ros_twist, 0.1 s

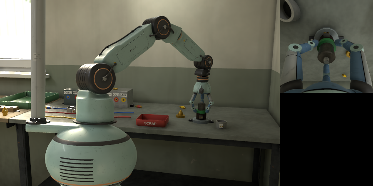R 443 -424 66, 0 0 -100, 57 82 0, 50, tips 0 -33 146, 29 17 146, -29 17 147. Base. Camera -1098 -354 422, 97 16 -17, 17 -99 0

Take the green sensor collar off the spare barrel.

twist: {linear: {x: 0.000, y: 0.000, z: 0.000}, angular: {x: 0.00, y: 0.00, z: 0.00}}
gripper: {position: 0.032}
thumb: {thumb_x: 0.000, thumb_y: 0.101, thumb_z: -0.059}
index: {index_x: -0.105, index_y: -0.063, index_z: -0.088}
middle: {middle_x: 0.114, middle_y: -0.064, middle_z: -0.098}
cmd_vel: {linear: {x: 0.000, y: 0.000}, angular: {z: 0.00}}
